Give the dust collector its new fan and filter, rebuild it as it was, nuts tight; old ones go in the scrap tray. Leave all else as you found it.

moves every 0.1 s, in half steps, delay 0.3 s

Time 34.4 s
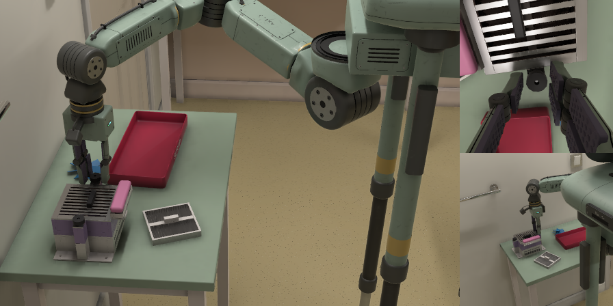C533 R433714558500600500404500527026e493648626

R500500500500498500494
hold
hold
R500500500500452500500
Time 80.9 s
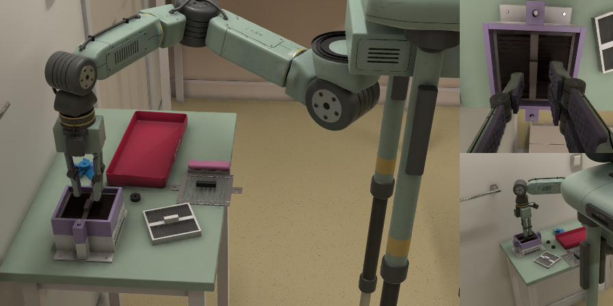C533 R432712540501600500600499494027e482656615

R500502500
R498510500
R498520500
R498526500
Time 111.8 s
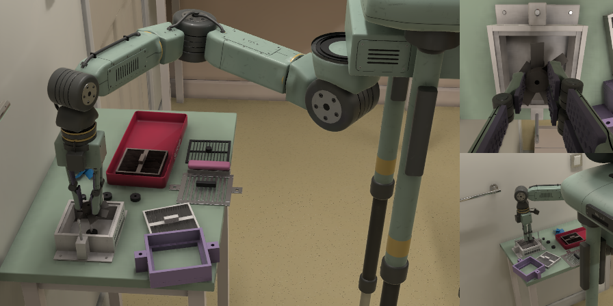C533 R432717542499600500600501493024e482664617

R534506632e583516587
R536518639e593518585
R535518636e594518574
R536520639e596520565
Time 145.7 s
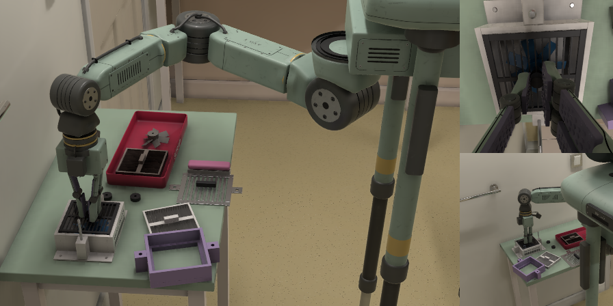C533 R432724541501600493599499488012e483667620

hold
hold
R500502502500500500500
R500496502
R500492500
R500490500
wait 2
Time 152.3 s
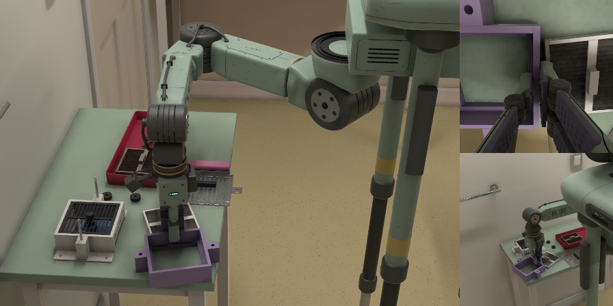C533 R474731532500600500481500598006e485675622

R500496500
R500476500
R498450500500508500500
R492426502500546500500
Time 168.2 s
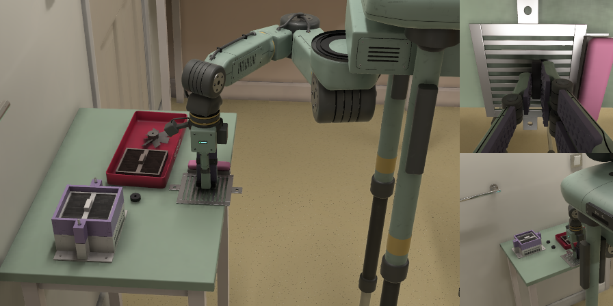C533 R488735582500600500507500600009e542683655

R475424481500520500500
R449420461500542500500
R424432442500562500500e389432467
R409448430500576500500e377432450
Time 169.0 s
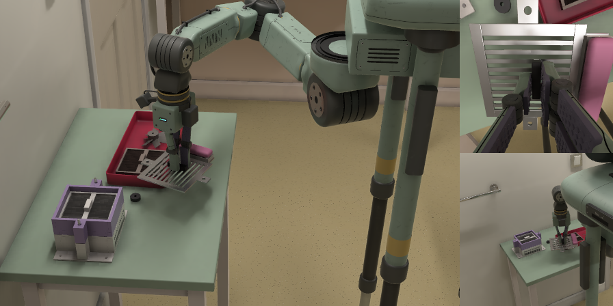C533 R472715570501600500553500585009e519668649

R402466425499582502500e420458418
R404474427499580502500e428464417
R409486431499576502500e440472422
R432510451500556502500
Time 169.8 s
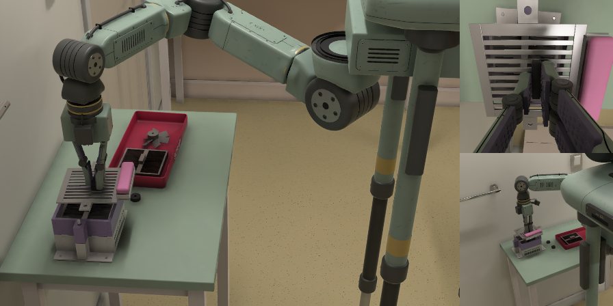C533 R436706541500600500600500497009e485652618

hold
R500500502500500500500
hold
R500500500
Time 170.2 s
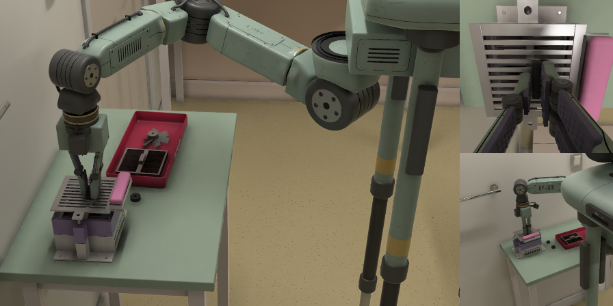C533 R434710541500600500600500493009e484654616

R500504500
R500506500
R500508500
R500510500
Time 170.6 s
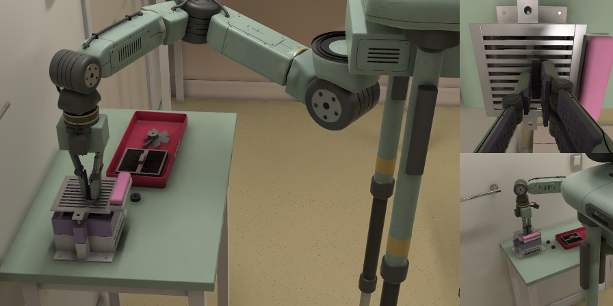C533 R434710541500600500600500493009e484654616

R500510500
R500508500
R500504500
hold
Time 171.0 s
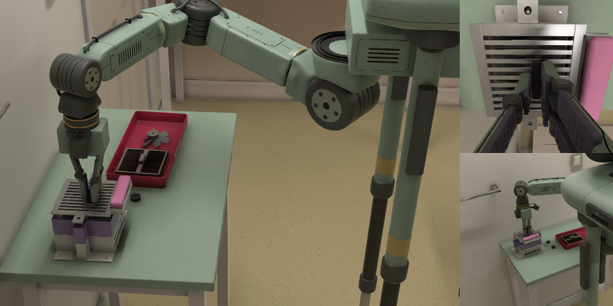C533 R434712541500600500600500493009e483655617

hold
R500502500
R500506500
R500508500
R500506500500500500511
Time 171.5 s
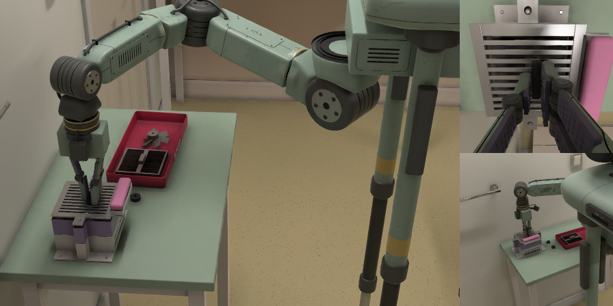C533 R434713541500600500600500493009e483656617

hold
hold
hold
hold
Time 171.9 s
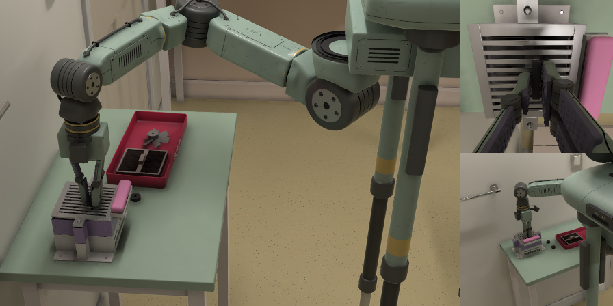C533 R434714541499600500600501493014e483656617

R500500500
R500494500
R500480500e504484499
R501464504e506476501
R500452525500506500500e515476513
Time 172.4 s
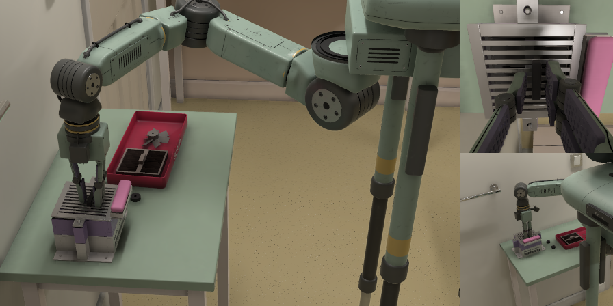C533 R434714541500600500600500493020e483657617

R501452553500512500516e527478528
R501468588500518500500e545486551
R504488610500522500500e559494566
R503526606500522500500e554514563
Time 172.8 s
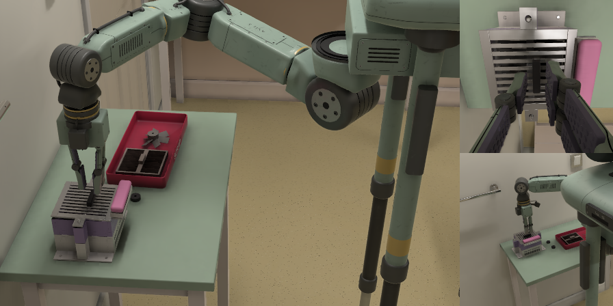C533 R434706546499600500599501489021e486652619

R502562586500518498500e541534552
R500596558500510498500e523548536
R500610533500506500500e512554524
R502596516e503544512
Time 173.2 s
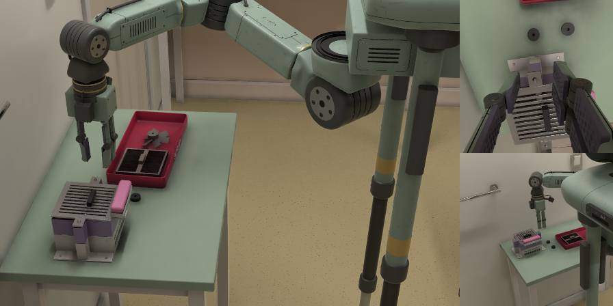C533 R435707564499600500597501476036e495652629

R501562506
R500530502
hold
hold
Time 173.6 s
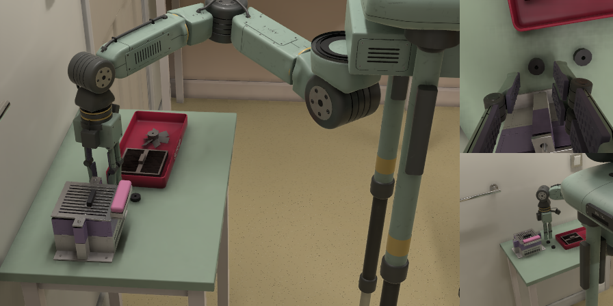C533 R435727571500600500596500472036e499662635

hold
hold
R498508500
R498518500
R500524500
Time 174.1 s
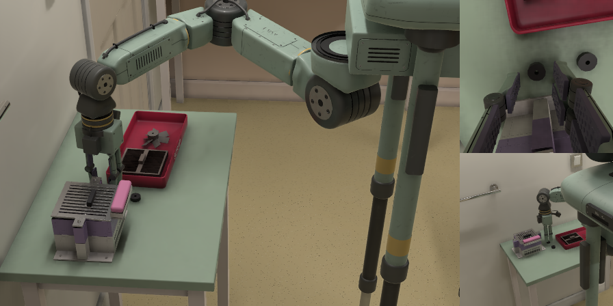C533 R435730571500600500596500472036e499664635

R500524502
R500520502
R500514500502500500479
hold
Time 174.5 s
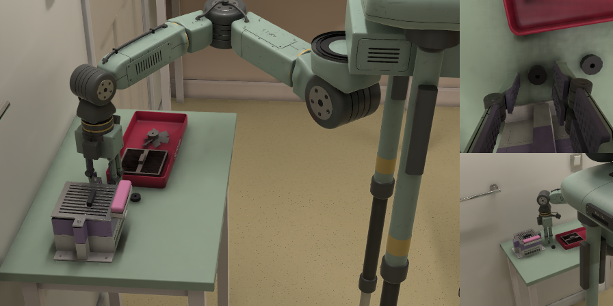C533 R435733571500600500596500473036e498666635

R500500500500500500500
hold
R500500500
hold
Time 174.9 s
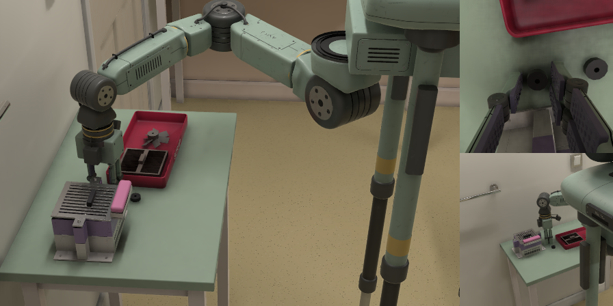C533 R435735571500600501596500473027e498667635

hold
R500500500500500500494
R500498500
R500490500
R500478500
R500452500500496500500e501472498
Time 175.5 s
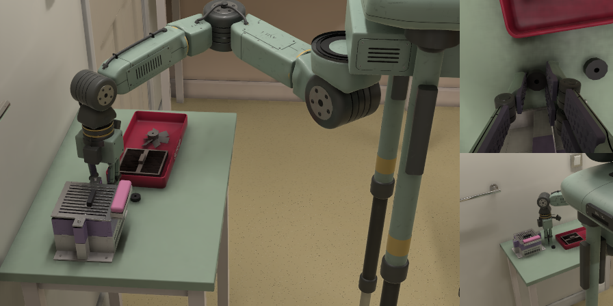C533 R435735571500600500596500472020e498667635

R500428498500486500500e503460497
R500410492500460500500e498458490
R499406486500432500500e492464485
R497422480500406500500e488476484
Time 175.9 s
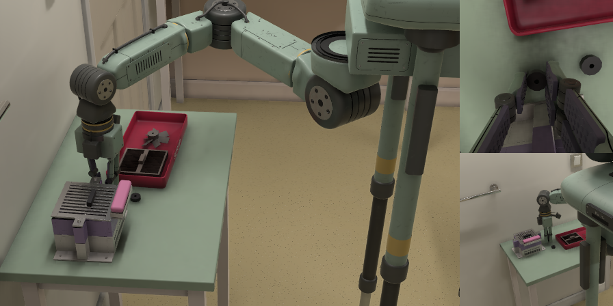C533 R435731571500600500596500473020e498665635

R499446478502396500500e484490483
R498470476502390500500e482502484
R498482476500388500500e482506484
R497490478500388498500e482512486
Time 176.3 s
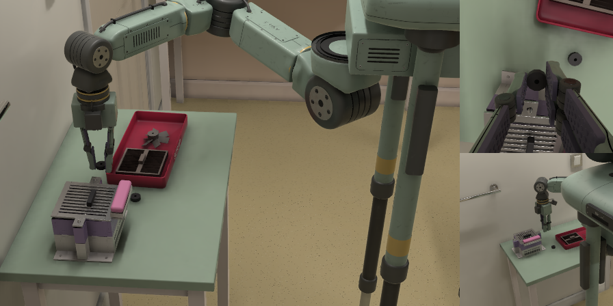C533 R434712569499600500599501517020e498657633

R497494478500390500500e482514486
R496498476500388500500e482516486
R499502478500390500500e485520489
R497508480500398500500e485522489
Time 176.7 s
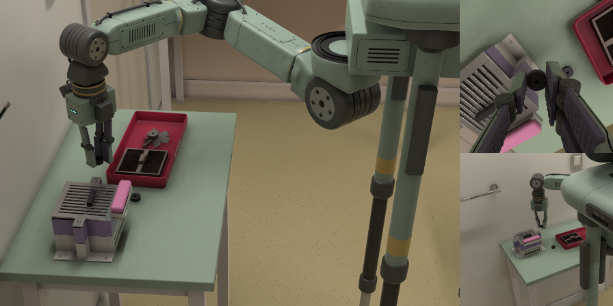C533 R434707563500600500549500587020e493659630

R498516482500412500500e487520491
R499516488500446500500e495512497
R501512496500480500500
R500506500
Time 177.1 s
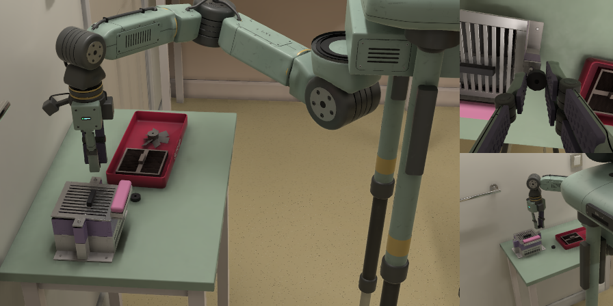C533 R434708559500600500484500599020e491662628

R500504500500500500500
hold
R500500500
R500500502500494500500
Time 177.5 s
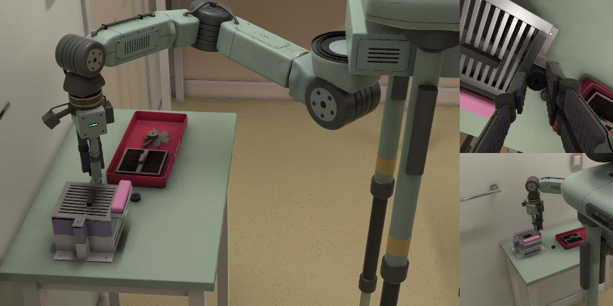C533 R434710558500600500461500592020e490664627

R501500504500464500500
R501500504500438500500
R500502502500450500500e500508502
R500506500
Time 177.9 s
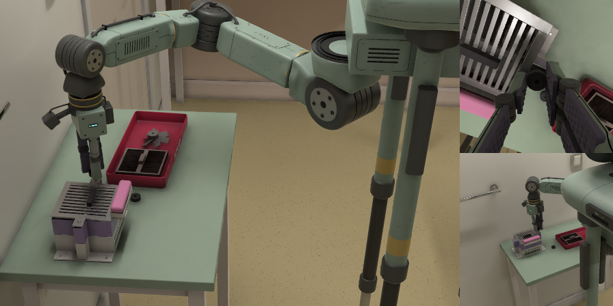C533 R433711558500600500460500592020e490664627

R500508500500496500500
R500510500
R500510500
R500512502
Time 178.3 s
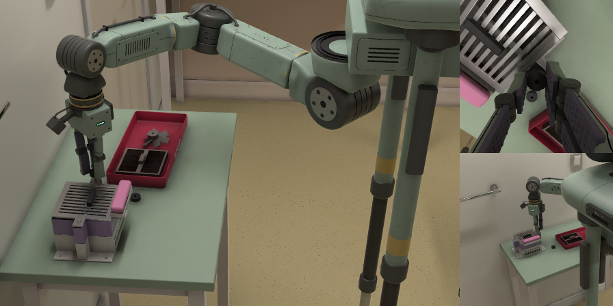C533 R434711558500600500434500575020e490666627

hold
hold
hold
R500502502
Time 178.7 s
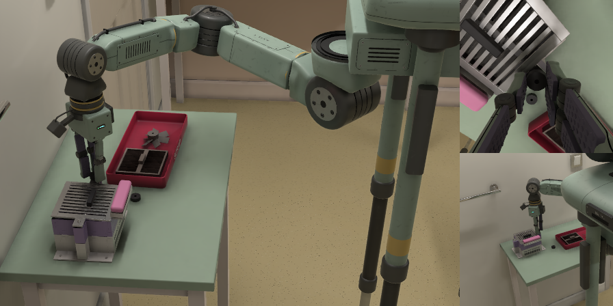C533 R434713558500600499433500575020e490668628

R500504502502508500490
R502504500502550500500e502490501
R502504500500594500500
R502504500500618500500e502484500
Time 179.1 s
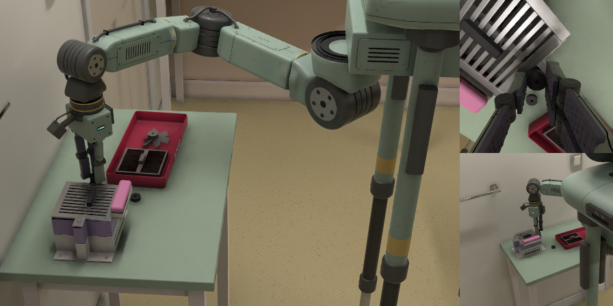C533 R434713558500600500433500575020e490668628

R502504500500624498500
R501504498500626498500e502482500
R501504498500626498500
R501504498500624498500e502486500
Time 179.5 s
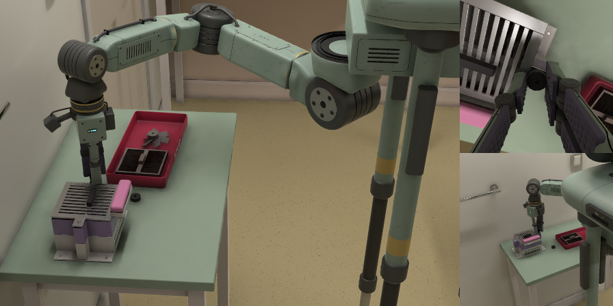C533 R434713558499600500491500600020e490665628

R500504498500626498500
R500504498498626499500e501484498
R499504496498628500500
R497504497500624500500e501480498
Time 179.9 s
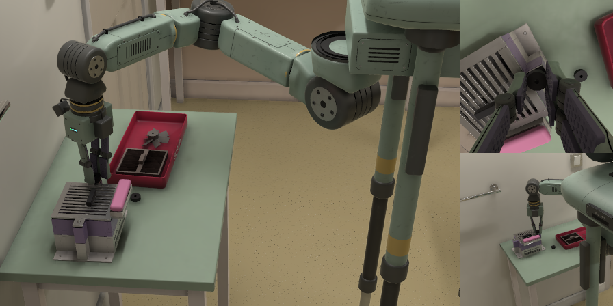C533 R433714558499600500571500571020e490662627

R497504497500622500500
R497502497498592500500
R500500500500496500500e500500500
hold
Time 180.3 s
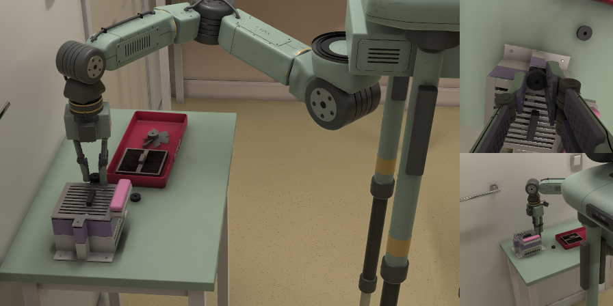C533 R433714558500600501600500490020e491658627

hold
hold
hold
R500502498498526500500
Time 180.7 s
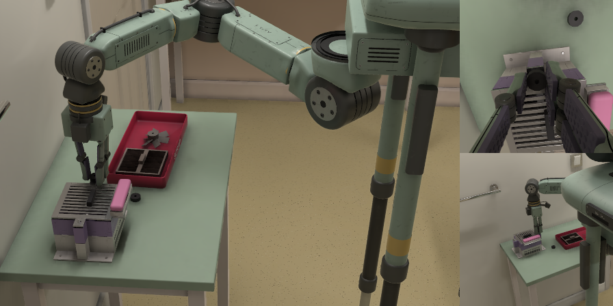C533 R433714558500600501598500482020e491658627

R500502498498552500500
R500502498498566500500e502490500
R500502498498568500500
R500502498498570500500
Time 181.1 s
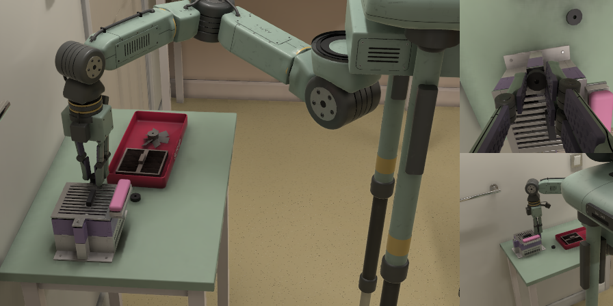C533 R433714558500600501596500471020e491658627

R500502498498566500500e504488501
R500502498498544500500
R500502498500520500500
hold
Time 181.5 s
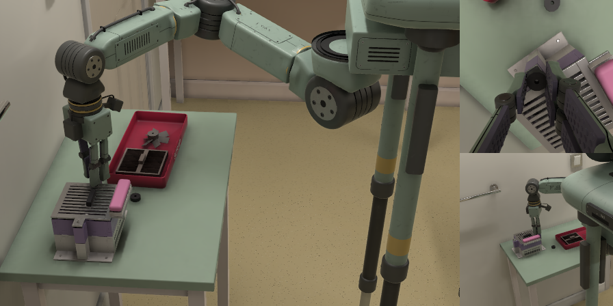C533 R433714558500600500573500432020e491656627

hold
hold
R500502498500496500500
R500502498500472500500
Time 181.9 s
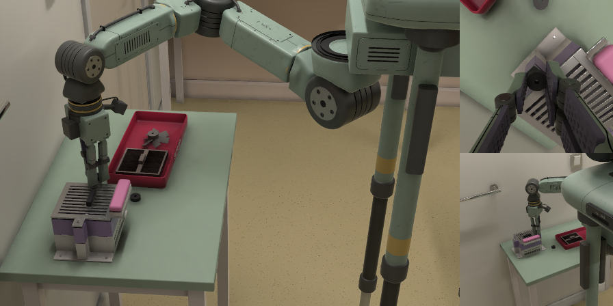C533 R433714558500600500563500422020e491655627

R500502498498446500500
R500500498498430500500e498510500
R500500498500426500500
R500500498500426500500
R500500498500428500500
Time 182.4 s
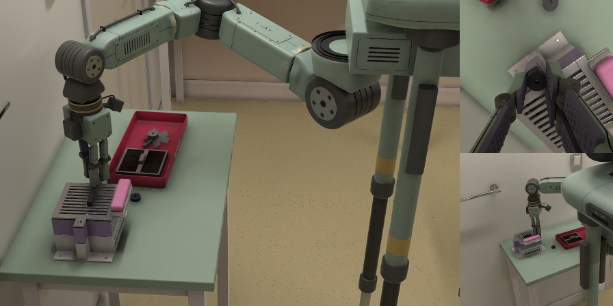C533 R433714558500600500579500439020e491656627

R501500498498428500500e498510500
R501500498498428500500
R502500500500428500500
R502500500500428500500e498510500
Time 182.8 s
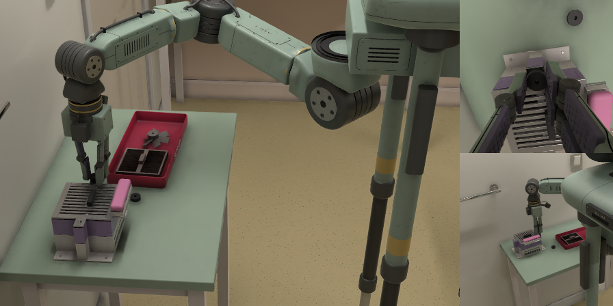C533 R433714558500600500600500491020e491659627

R502500500500428500500
R502500500500434500511
R502500500500450500500
R500500500500470500500e500502500
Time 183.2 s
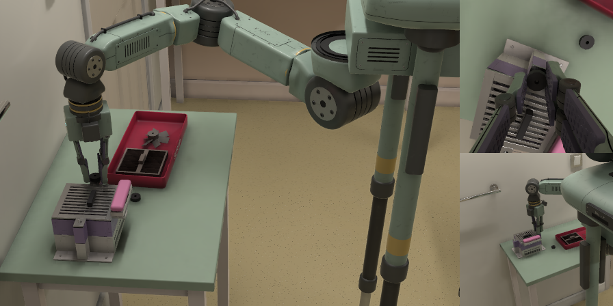C533 R433714558500600500591500540020e490661627

R498500500500486500500
hold
hold
hold
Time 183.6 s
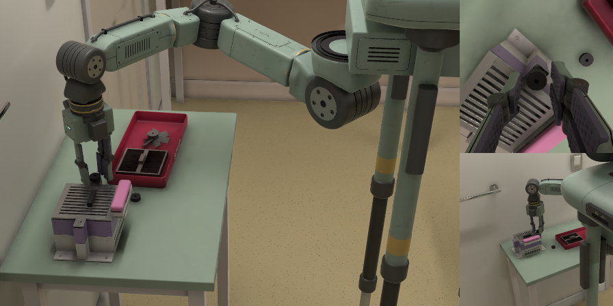C533 R433714558500600500578500562031e490662627

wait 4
R500496500
R500486500
R500474500
R502464489500514500500
R503460468500538500500e489468480
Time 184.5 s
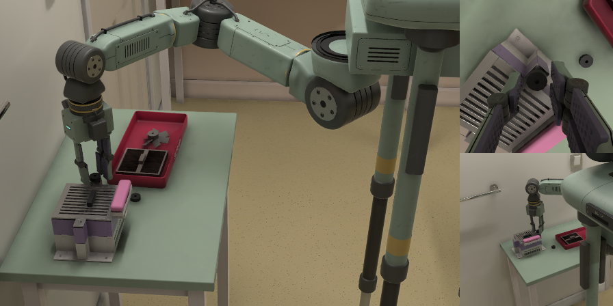C533 R433713558500600500578500563031e490662627

R503468446500566500497e479462466
R502482425500592500500e470466452
R503504429500590500500e470480454
R502520448500566500500e477494466
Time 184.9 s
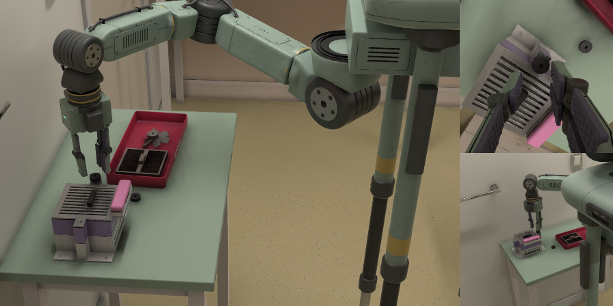C533 R434705552500600500591500541031e488656623

R500522475498534500500e491502488
R500512492498514500500
hold
R500500500
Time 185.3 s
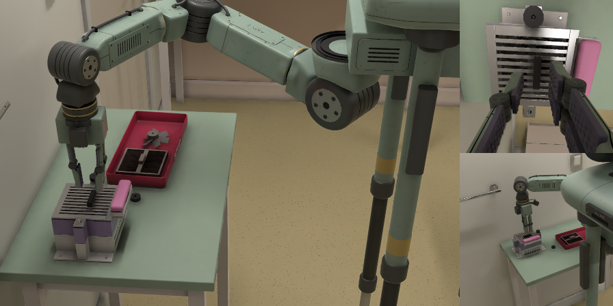C533 R434707541500600501600500497028e484653617

hold
R500506500
R502514501
R502522501
R500524502
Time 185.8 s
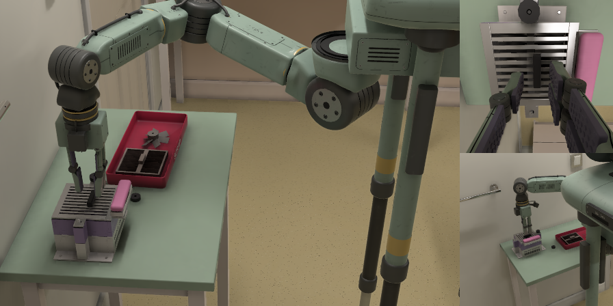C533 R434708540500600500600500493028e483654616

R500522500
R500516500
R500510500500498500472
hold
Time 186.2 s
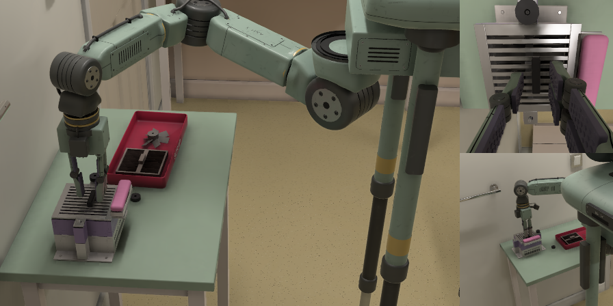C533 R434712541500600500600500493028e483656617

hold
hold
hold
hold
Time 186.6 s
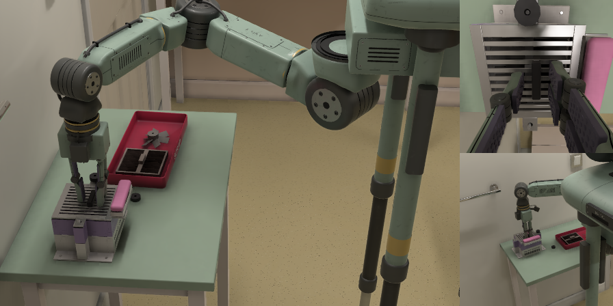C533 R434714541500600500600500494025e483657617

hold
hold
hold
hold
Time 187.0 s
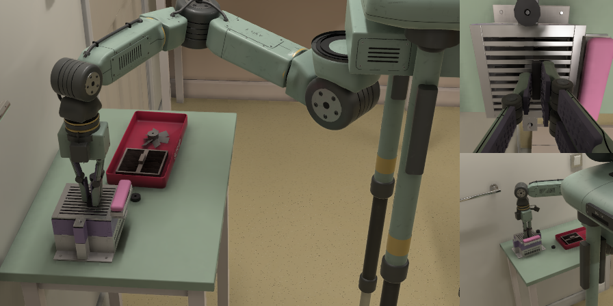C533 R434714541500600500600500494010e483657617

hold
hold
R500500498
R500500498500502500500
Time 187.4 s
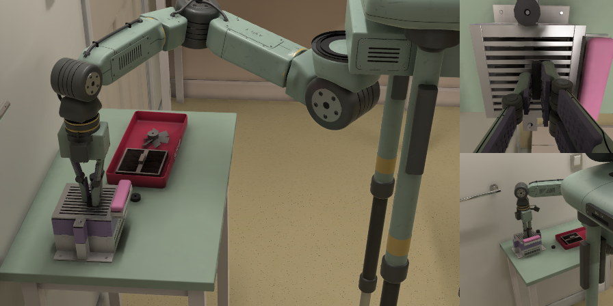C533 R434714541500600500600500494009e483657617

R500498498
hold
R500500500
R500502500
R500504500
